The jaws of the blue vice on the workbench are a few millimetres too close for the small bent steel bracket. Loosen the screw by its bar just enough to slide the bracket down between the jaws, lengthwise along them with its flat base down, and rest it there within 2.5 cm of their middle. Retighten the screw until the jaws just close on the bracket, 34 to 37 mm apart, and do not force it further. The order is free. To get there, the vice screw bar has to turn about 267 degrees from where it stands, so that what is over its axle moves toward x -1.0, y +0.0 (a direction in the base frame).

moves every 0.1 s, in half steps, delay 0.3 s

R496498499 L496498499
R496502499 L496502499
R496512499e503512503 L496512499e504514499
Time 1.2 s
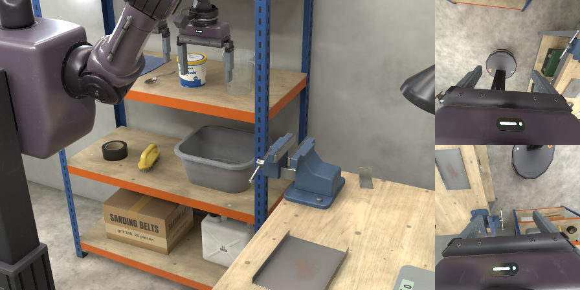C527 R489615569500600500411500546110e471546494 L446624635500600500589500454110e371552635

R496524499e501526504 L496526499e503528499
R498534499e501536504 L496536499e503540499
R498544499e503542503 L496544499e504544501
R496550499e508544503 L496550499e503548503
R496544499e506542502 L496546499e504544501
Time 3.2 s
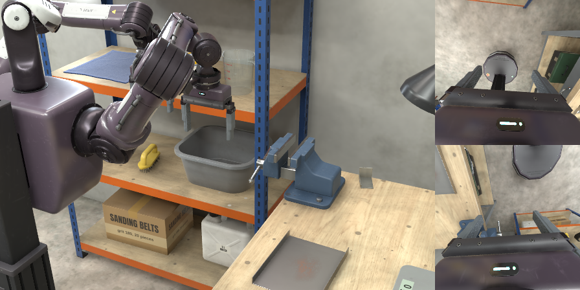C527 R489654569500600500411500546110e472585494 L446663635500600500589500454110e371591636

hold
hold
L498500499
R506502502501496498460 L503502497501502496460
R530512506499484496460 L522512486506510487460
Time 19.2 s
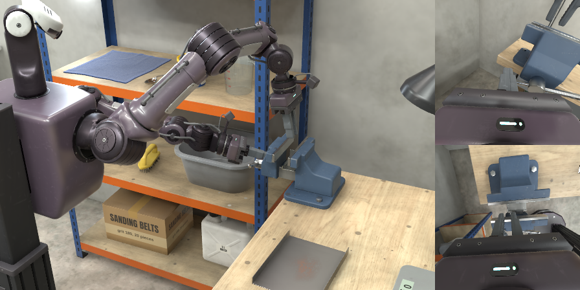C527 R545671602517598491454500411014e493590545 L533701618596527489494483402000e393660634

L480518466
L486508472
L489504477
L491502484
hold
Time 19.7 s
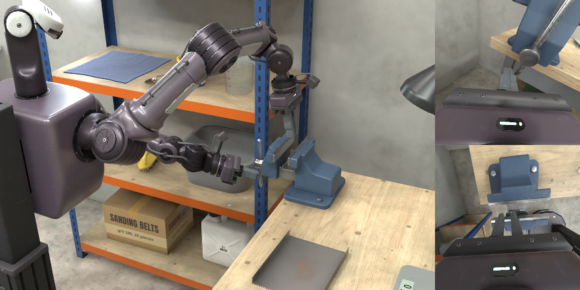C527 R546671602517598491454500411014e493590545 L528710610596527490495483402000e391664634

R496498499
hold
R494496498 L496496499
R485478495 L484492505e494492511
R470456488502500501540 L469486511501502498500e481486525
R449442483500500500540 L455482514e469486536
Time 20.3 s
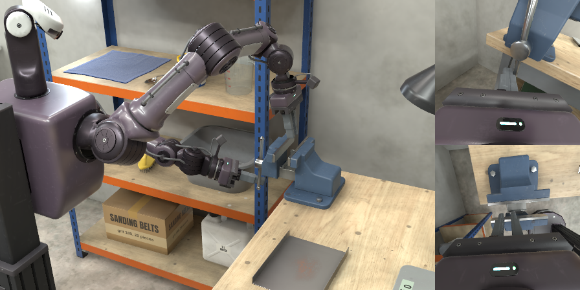C527 R545671602517598491454500411014e493590545 L527710607596528490495483402000e391665635

R434444477500500500540 L445480513500500500540e461490540
R438454479500500500540 L435478512500500500540e454486543
R448466480500500500535e473476480 L427476509500500500540e447480545
R468484487e477480494 L432480506500500500540e449484538
L444482504500500500540e459488528
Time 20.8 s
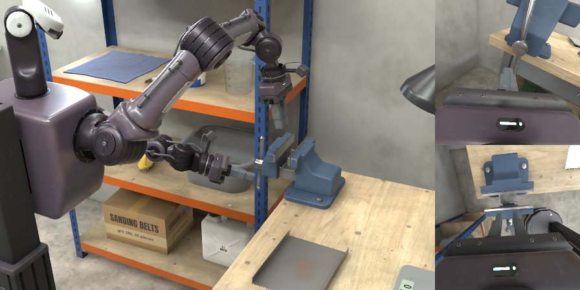C527 R534659598517598492454501411038e488583536 L516707610596527490494483402000e381660645

L468490502500500500538e476492515
hold
R499498497
hold
hold
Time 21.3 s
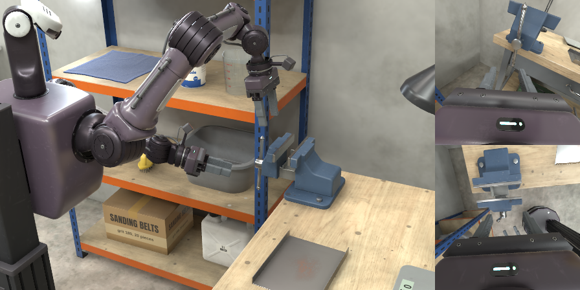C527 R529656596517598491454500411066e485581534 L502703612596528490494483402064e372657652

L496498501
hold
R496498501 L495498502
hold
hold
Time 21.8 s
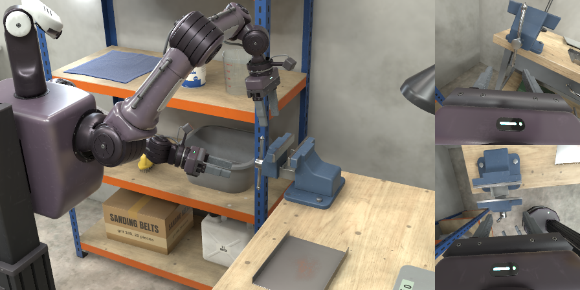C527 R529656596517598492454500411066e485581534 L502703612596528490494483402066e372657652

L498498499
hold
hold
hold
hold
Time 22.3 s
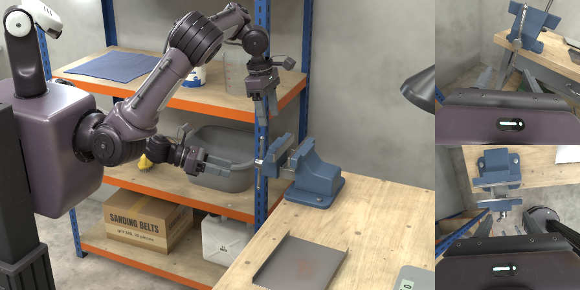C527 R529656596517598491454500411066e485581534 L502703612596528490494483402066e371657652

hold
hold
hold
hold
hold
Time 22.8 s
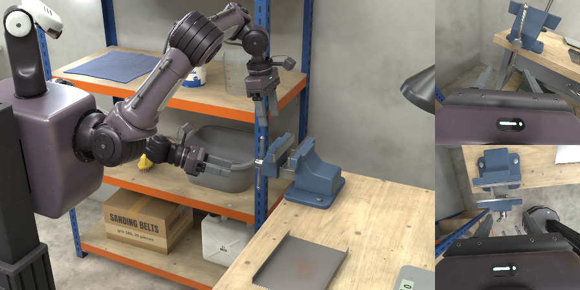C527 R529656596517598491454500411066e485581534 L502703612596528490494483402066e371657652

done
